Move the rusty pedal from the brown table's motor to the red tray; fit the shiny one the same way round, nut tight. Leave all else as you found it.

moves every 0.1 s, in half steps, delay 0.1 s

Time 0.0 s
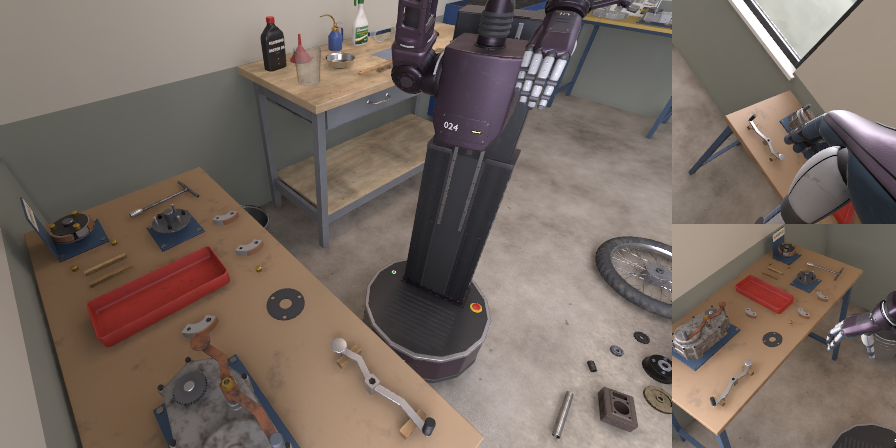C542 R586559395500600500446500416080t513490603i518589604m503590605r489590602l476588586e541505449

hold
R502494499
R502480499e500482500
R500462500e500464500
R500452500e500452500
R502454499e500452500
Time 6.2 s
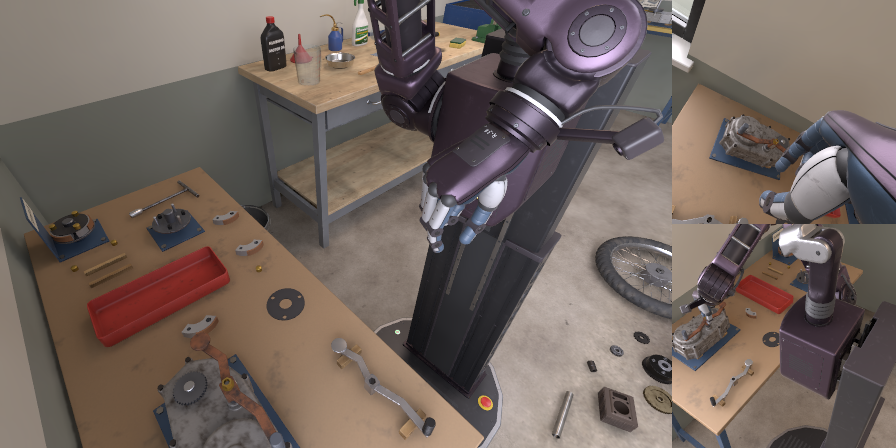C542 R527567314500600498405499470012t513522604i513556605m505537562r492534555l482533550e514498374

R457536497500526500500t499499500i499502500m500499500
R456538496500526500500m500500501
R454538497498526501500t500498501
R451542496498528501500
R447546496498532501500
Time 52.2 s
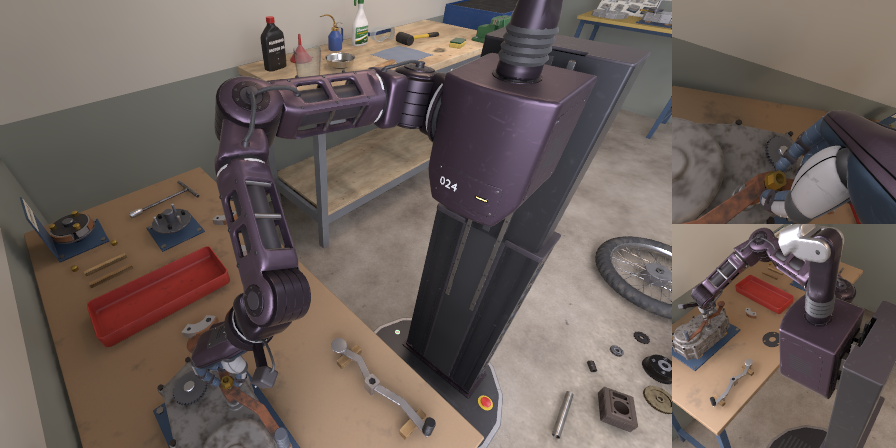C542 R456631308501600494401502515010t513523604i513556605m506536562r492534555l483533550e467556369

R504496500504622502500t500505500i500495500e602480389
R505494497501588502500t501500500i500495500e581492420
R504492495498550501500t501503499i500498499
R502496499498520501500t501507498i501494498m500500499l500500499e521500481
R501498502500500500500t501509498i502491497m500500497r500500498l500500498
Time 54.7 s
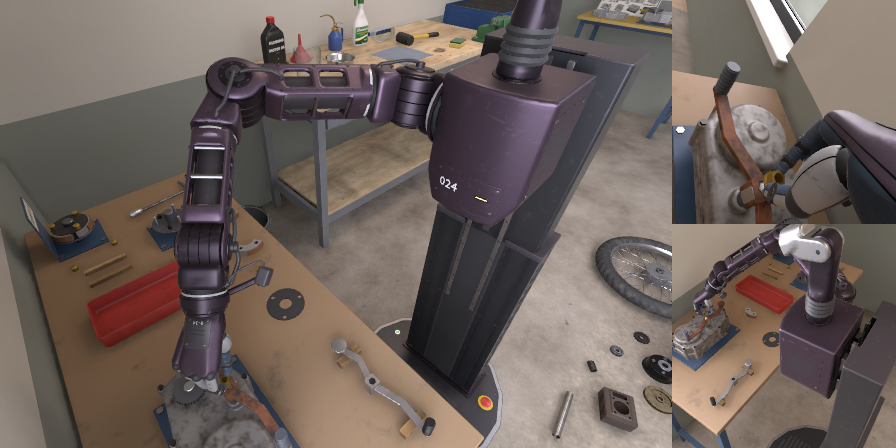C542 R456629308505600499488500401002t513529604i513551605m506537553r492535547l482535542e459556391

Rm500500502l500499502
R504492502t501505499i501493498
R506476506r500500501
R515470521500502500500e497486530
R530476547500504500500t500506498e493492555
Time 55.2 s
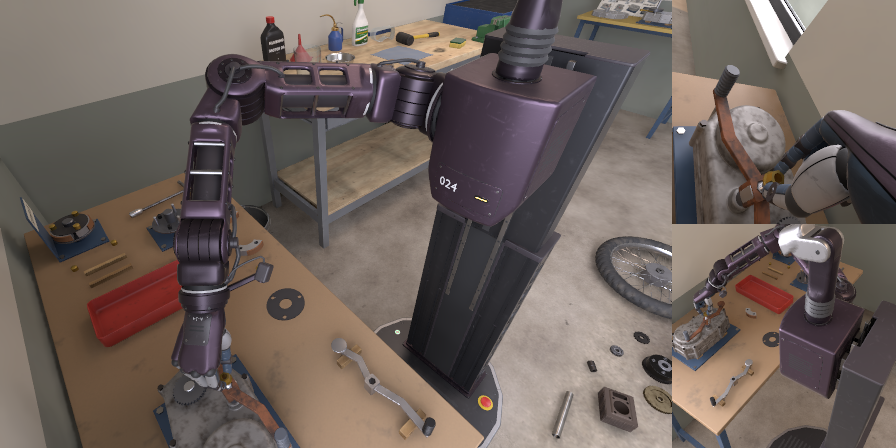C542 R456627308505600499488500401003t514529604i513551605m506537555r492535549l482534545e459555392

R543490574500508500500e492498574
R552498593500510500500t500508498i501492498
R557514597502510499500t501509497i501491497m500500499r500500499
R555536593502510499500t502510497i502490497l501500499
R548562578502508499500t502511496i502488496m500500498r500501498
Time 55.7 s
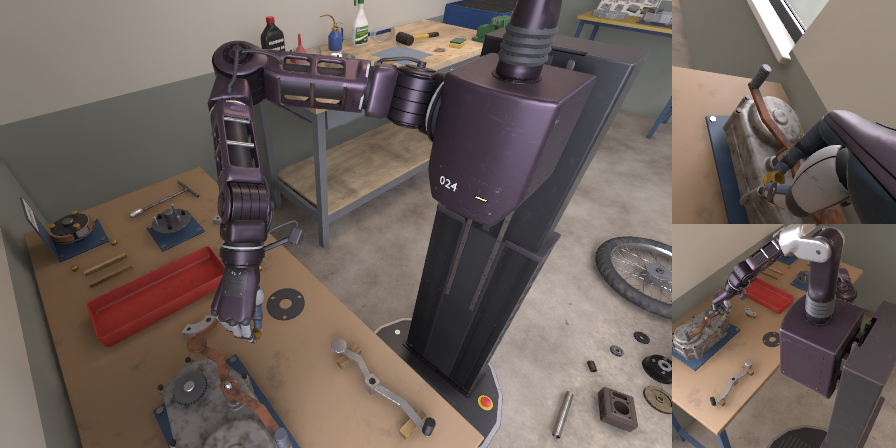C542 R466626327505600499481500402002t513529604i513551606m506537555r492535549l482534545e458555409

R534586559t501512496i502487496l500501499
R523604535t501511496i502489496l500501499
R515616521t500507498i501493498
R510614513t501506499e508586498
R508608509t501507498i501492497m499500501
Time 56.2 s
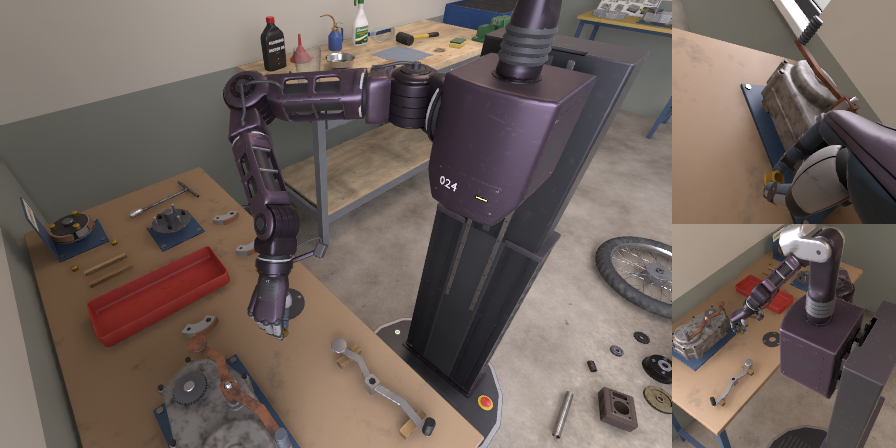C542 R473649338505600499478500402002t513529604i513551606m506537553r492536547l482535543e458570418

R507592508t501509497i501490497m499500500
R506570506t502511496i502489496e514560504
R504550502t502513496i502489496e512546505
R503538501t501508498i501492498e511536503
R502528499t500504499i500496499e508524502
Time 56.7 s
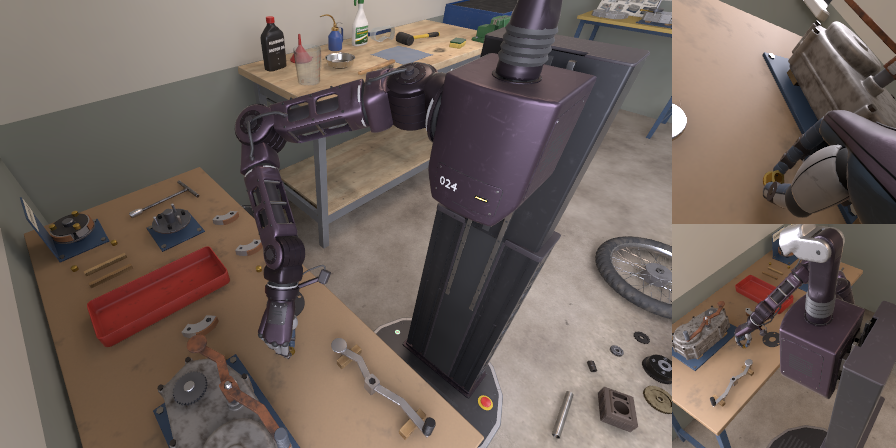C542 R473667340506600499478500402002t513530604i513550605m505537553r492536547l482535543e461586418

R502516499t500501500i500499500e506518503
Rt500498500i500502500
Rt500496500i500504500
Rt500493500i499507500m500500502r500500501l500500501
Rt500493500i500508500r500498503l500498502
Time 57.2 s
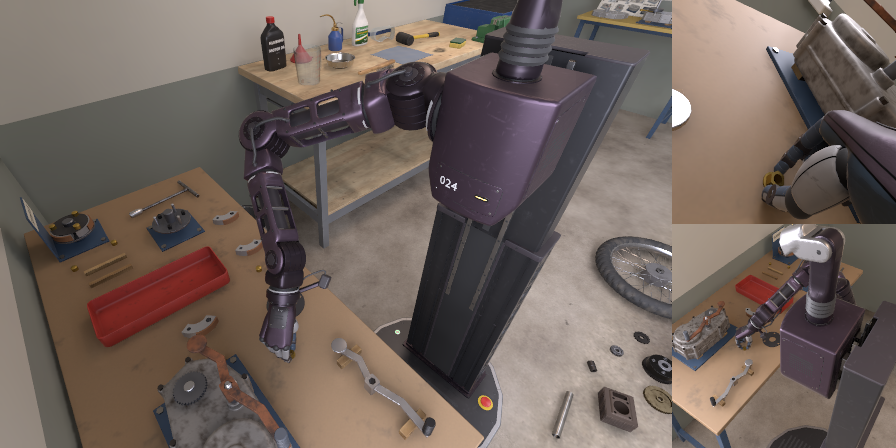C542 R473670340505600499478500402005t513526605i513552605m505537553r492536547l482535543e462590418

Rt499493500i499508500m500499506r500499503l501497503
Rt499494500i499506500m500500503r500498505l500499503
R500498500500502500500i499504500m500500502r500500503l500500502
R500484500m500500502r499500503l500500502
R500464500499502498500t500495500i500506500m500500502r500500502
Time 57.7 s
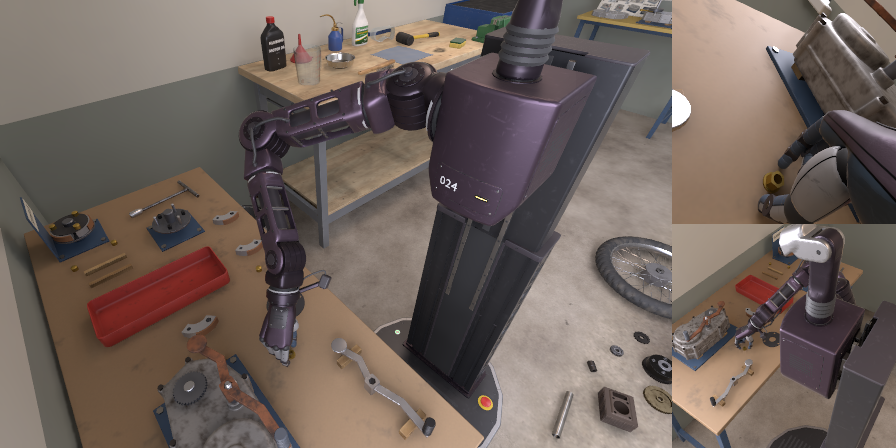C542 R473670340505600499477500403018t512518605i512561605m505537558r492534553l482533547e462590418

R501442497495508491500t500498500i500503500r500500502
R497428495491516484500i500501500m500500502l500500501
R494420494486522480500m500500503r500500501l500500501
R494416494484524477500l500500501
R494416494485524474500r500499501l500500502
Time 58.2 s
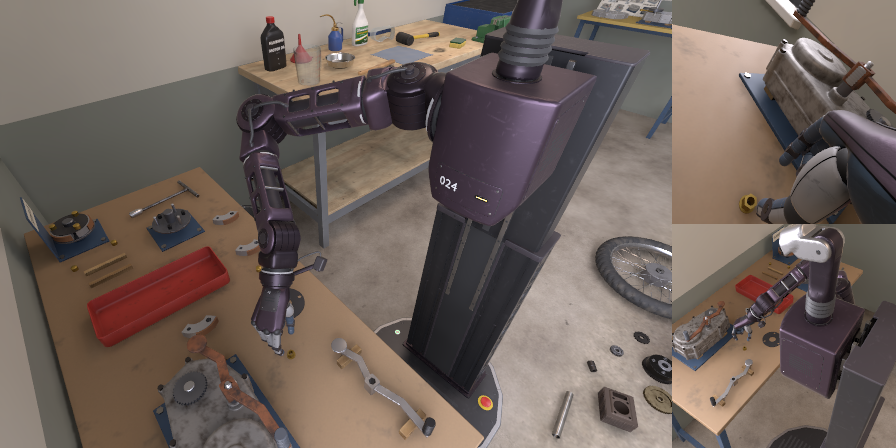C542 R473655339515598491467496406021t512516605i512563605m505537561r492534555l482533549e461583423

R493416492484526472500
R492420491484526472500
R489424485482526473500
R483434475483526475500
R475442466485526474500
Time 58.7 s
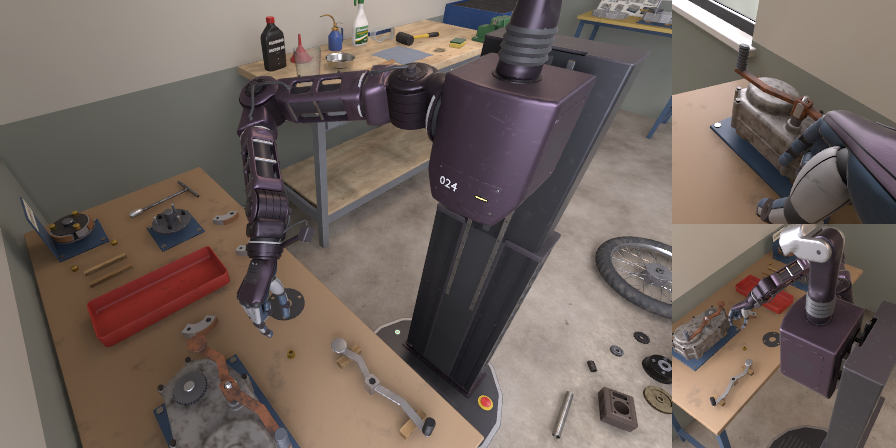C542 R471636336532591473446494416021t512516605i512563605m505537562r492534556l482533550e462577431

R466458453485526474500
R453470439485524474500
R443486427483524475500e486504448
R438498418484524477500e486510436
R446510423486522480500
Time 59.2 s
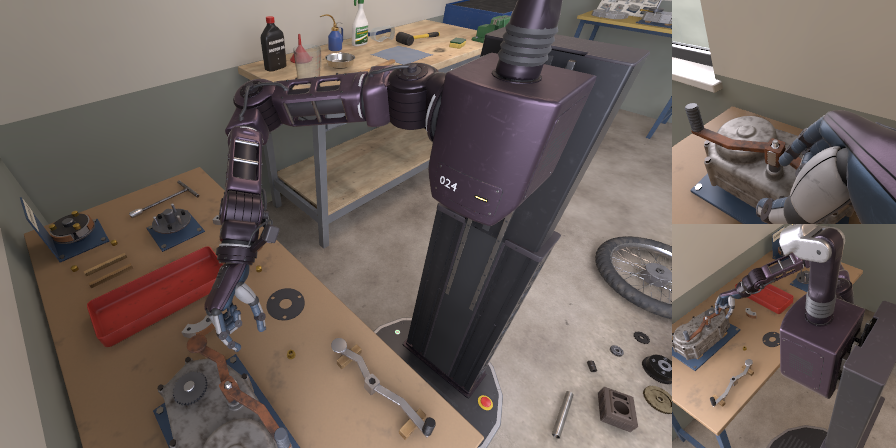C542 R461627322543578454429497429021t512516605i512563605m505537562r492534556l482533550e460576425

R462518434489516485500
R484526456493510492500
R502532471t500505500i500495500
R510534482500502500500
R513530486t500505500i500495500
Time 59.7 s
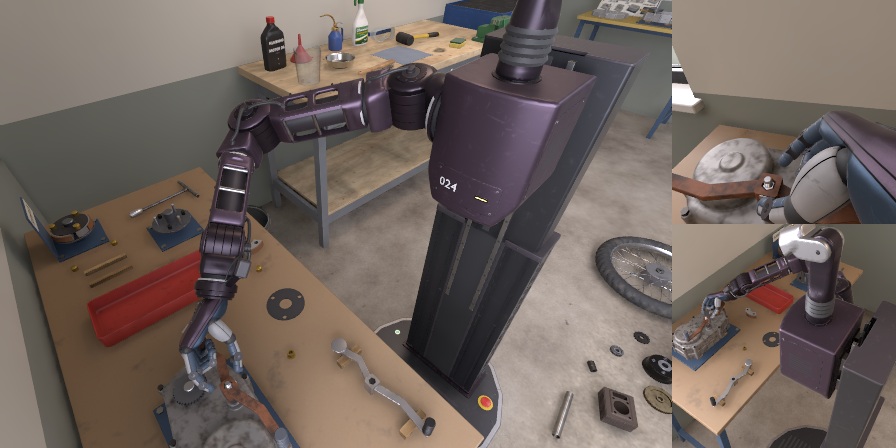C542 R454633310545571445423500436018t512518605i512561605m505537562r492534556l482533550e459582413

R509520492t500504500i500495500
Rt500504500i500495500
Rt500504500i500495500
Rt500499500i500495500
Rt500501500i500498500
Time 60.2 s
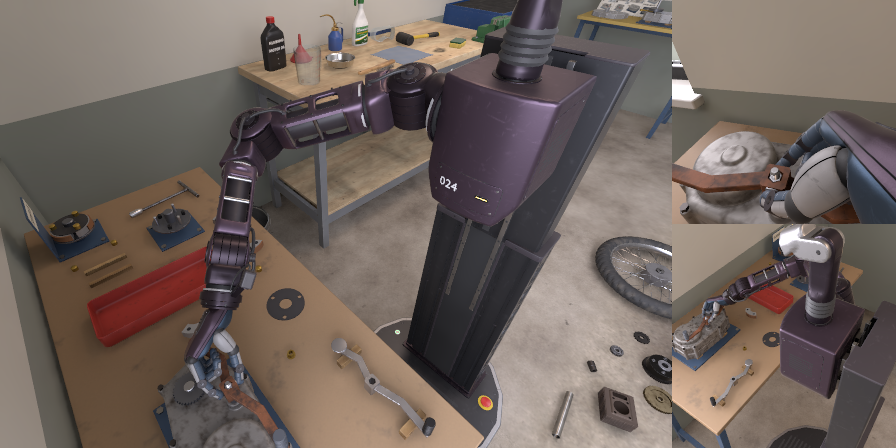C542 R455636308545571445423500437010t512523605i512555606m505537562r492534556l482533550e460585411

Rt501513496i502488496m500500499r500500499l500500499
Rt502524491i504477490m500500497r500500497l500500498
R502492499t504530487i506471486l501500498
R502478499t502522492i502479491m500500497l501500498
R503464498t502523491i500478490m500500497r500500498l500500498
R503456501t504526489i504476489r500500498l500500498
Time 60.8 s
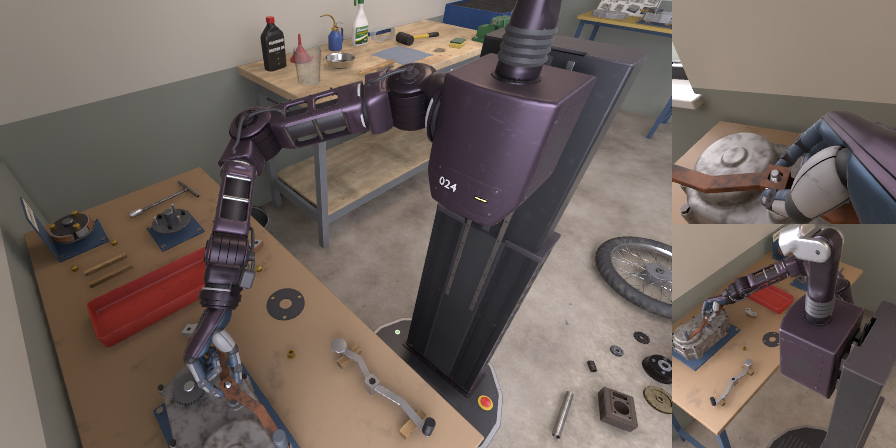C542 R455634308545571446423500436008t512524604i513553605m505537559r492533553l483533548e460585411

R502452503t504530487i505473487m500500497r500500498l500500498
R500444504500502500500r500500498l500500498
R491448517503510501500m500500498r500500498
R478462534508522502500t505529487m500500498r500500498l500501498
R467478550511534503500t506526489i504476489m500500498r500501498
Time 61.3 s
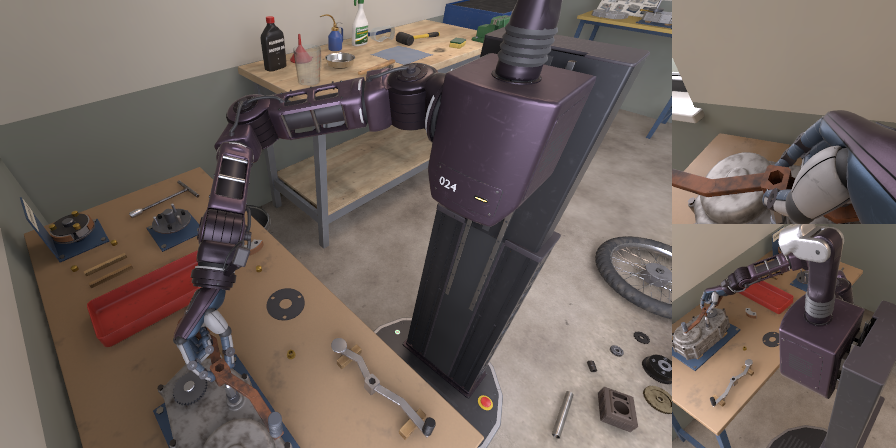C542 R454623310542572445420501440007t510524604i514553605m505537555r492533550l482533545e459580414

R460488558511538503500t507528488i504475488m500500498
R459492561512540505500t507529487i505473487m500501498l500501499
R459494561514540504500r499501499
R460494558514540504500
R460496558513540502500
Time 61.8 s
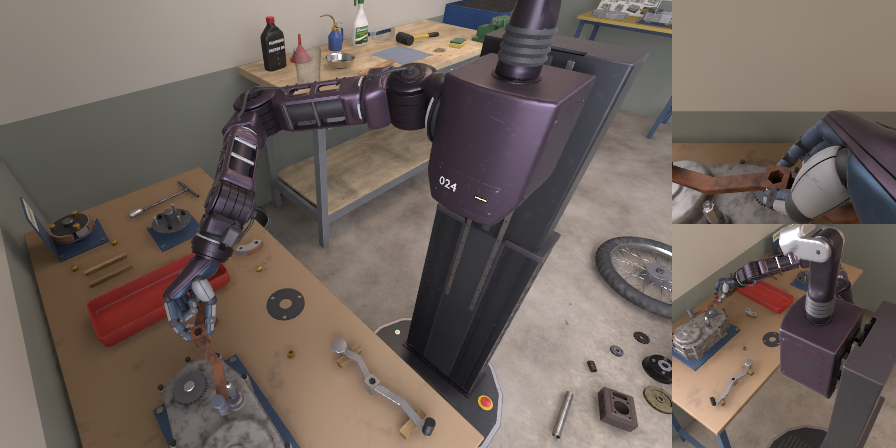C542 R443621324522578442405503468008t512525604i513553605m505538552r492535548l482535543e460579424

R460498558511540503500e504488523
R458502559511540503500e504490519
R458504559511540503500e504492514
R456508560511542503500
R456512560508542502500
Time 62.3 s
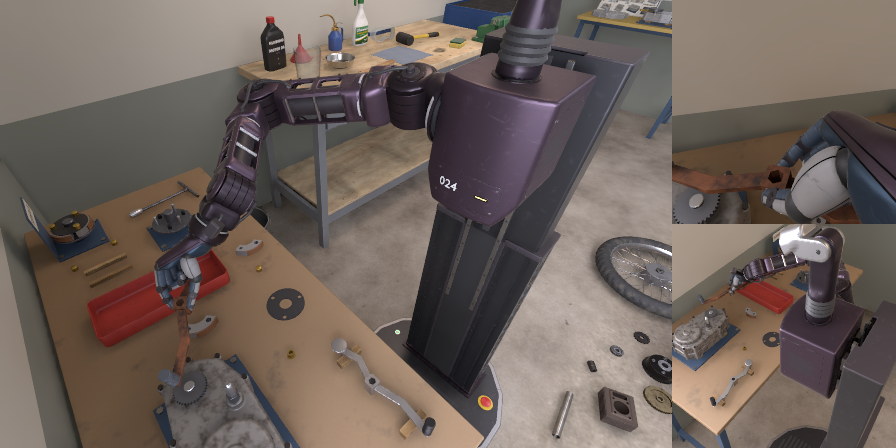C542 R432622339501584446400502502008t512525604i513553605m505538552r491535548l482535543e461577429

R456518560508542502500
R456522560505542501500
R456528560504542502500
R456532560502542503500
R456540560501542502500
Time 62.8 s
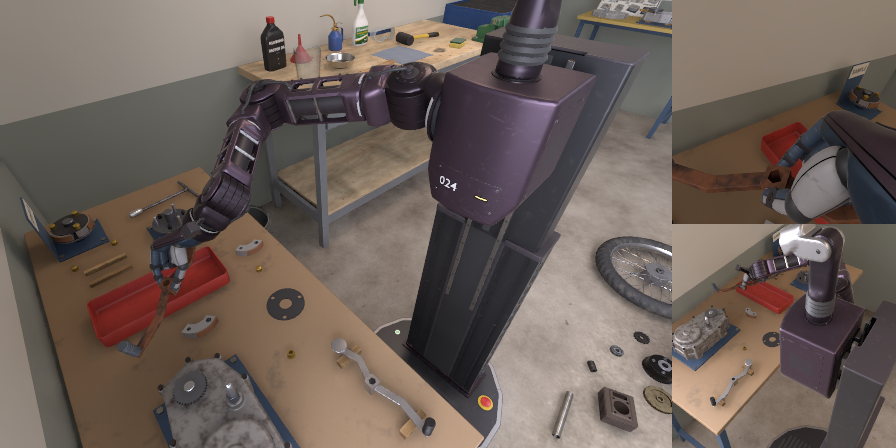C542 R420628353482586453407500536008t512525604i513553605m505538552r491535548l482535543e462578431

R456542560501542502500
R456546560498542501500
R456546560498542501500
R456548560497544502500
R455548561499544503500
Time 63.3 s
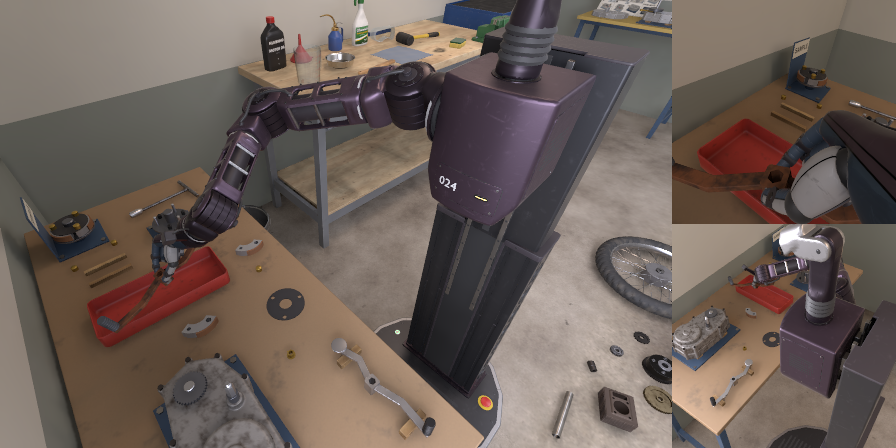C542 R408639368466586461425500566008t513525604i513553605m505538552r491535548l482535543e463582431

R456546560499542503500e496512477
R463540552499536503500e492500475
R471530542499530503500e490492476
R483518526498518501500
R494504513498510501500
